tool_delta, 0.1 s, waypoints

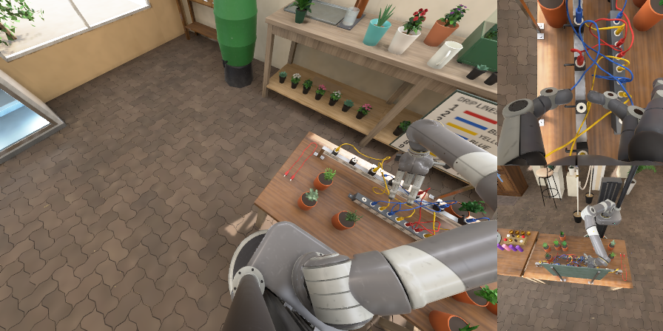R 741 710 307, 34 87 -35, -67 -3 -74, 24, tips 0 -25 158, 30 124 157, 0 22 160, -30 124 157. Base. Head 35 61. Camera 857, 0 87 49, 100 0 0

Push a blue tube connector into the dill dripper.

R501498522491493506501t500501500i500500500m500500500r500500500 B500500500
